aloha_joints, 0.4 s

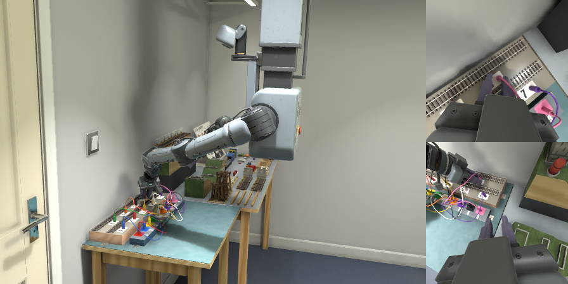R joints 2 77 -14 122 -44 -15 80, 473 -329 196, 56 33 -76, 51 -86 0, 22. L joints 62 -10 -77 33 -41 -20 68, 643 -144 65, 37 -38 -85, -70 -71 1, 22. Torso joints 640. Base. Camera -160 1652 735, 24 -95 -20, -97 -25 3
[1.091, -0.182, -1.344, 0.579, -0.721, -0.345, 1.186, 0.24, 0.028, 1.340, -0.253, 2.121, -0.772, -0.261, 1.399, 0.24, 0.640, 0.000, 0.000, 0.000]

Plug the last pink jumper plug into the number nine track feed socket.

[1.088, -0.174, -1.342, 0.598, -0.724, -0.353, 1.191, 0.24, 0.026, 1.341, -0.252, 2.122, -0.771, -0.261, 1.399, 0.24, 0.640, 0.000, 0.000, 0.000]
